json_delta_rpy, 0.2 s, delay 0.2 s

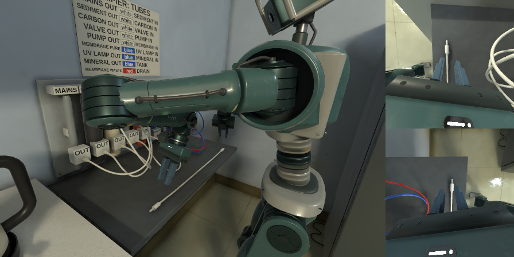R 320 -256 102, 10 -41 -91, -97 -23 0, 24. L 326 232 86, 9 41 -91, 97 -22 -1, 24. Base. Camera -10 631 427, 49 -82 -30, -85 -52 4

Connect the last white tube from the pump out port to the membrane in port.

{"right": {"position": {"x": -1.3, "y": -1.4, "z": -21.1}, "rotation": {"roll": -0.1, "pitch": 0.0, "yaw": -3.9}}, "left": {"position": {"x": -0.6, "y": 9.7, "z": -16.7}, "rotation": {"roll": -0.1, "pitch": 0.0, "yaw": 4.3}}}
